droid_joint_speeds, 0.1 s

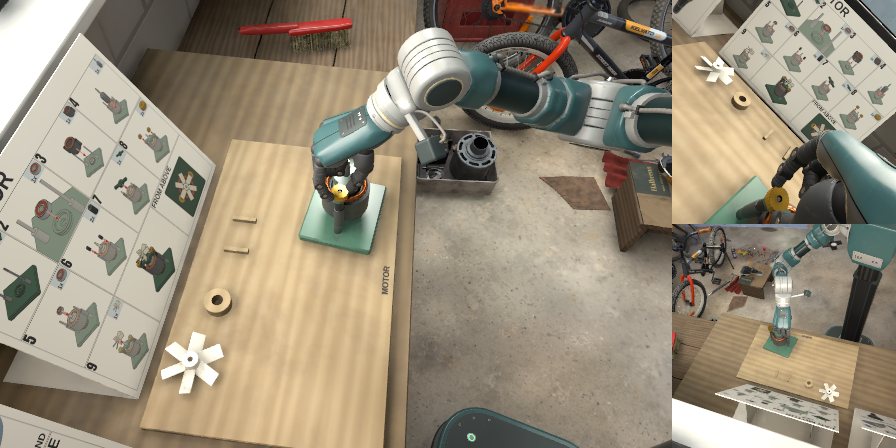R joints 27 42 -24 117 47 -81 12, 515 -154 136, 0 0 -100, 89 46 0, 8, tips 8 31 124, 22 63 126, 6 45 69, -10 41 62, -22 41 57. Torso joints 766. Camera 365 280 721, 19 -53 -83, -93 -37 3

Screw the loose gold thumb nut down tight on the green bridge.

[0.00, 0.00, 0.00, 0.00, 0.00, 0.00, 0.00, 1.00, 0.014, 0.001, 0.000, 0.000, 0.000, 0.000, 0.000, 0.000, 0.000, 0.000, 0.000, 0.000, 0.000, 0.000, 0.000, 0.000]
